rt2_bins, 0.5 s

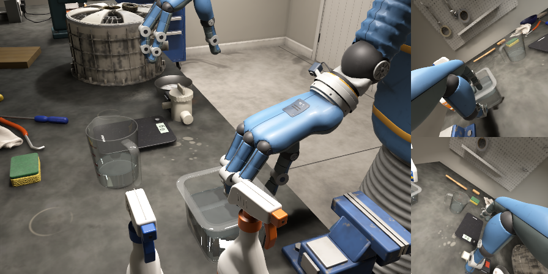R 769 -286 254, 0 0 -100, 100 0 0, 154, tips 26 -17 196, 37 167 199, 7 168 200, -22 168 194. L 773 150 106, 20 1 -98, -98 -3 -20, 58, tips 27 -33 198, 37 -116 199, 7 -116 199, -22 -117 194. Camera 1091 670 582, -32 -80 -51, -93 37 1

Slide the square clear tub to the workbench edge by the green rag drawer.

0 128 128 128 128 128 128 0 128 128 128 128 128 128 128 128 128 128 128 128 128 128 124 128 128 128 158 128 128 128 128 128 128 128 128 128 128 128 128
